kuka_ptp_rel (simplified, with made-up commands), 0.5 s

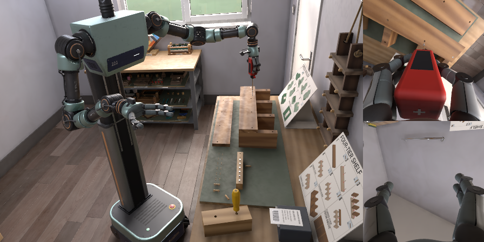R joints -5 14 128 0 -32 -82, 589 -266 1310, 100 2 1, -2 99 -11, 126, tips 0 -72 145, 12 71 147, -12 71 147. L joints 21 61 62 55 -94 -59, 443 679 1132, 4 2 -100, -83 56 -2, 35, tips 0 25 144, 12 -27 146, -12 -27 146. Torso joints 932. Base. Camera 1242 -810 1784, -60 62 -51, 75 65 -10

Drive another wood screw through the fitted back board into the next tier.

R: PTP_REL {A1 0.04, A2 -0.03, A3 -0.05, A4 0.03, A5 0.00, A6 -0.06}
L: PTP_REL {A1 -1.94, A2 0.35, A3 0.72, A4 1.62, A5 0.87, A6 0.63}
L: GRIP(20.1)
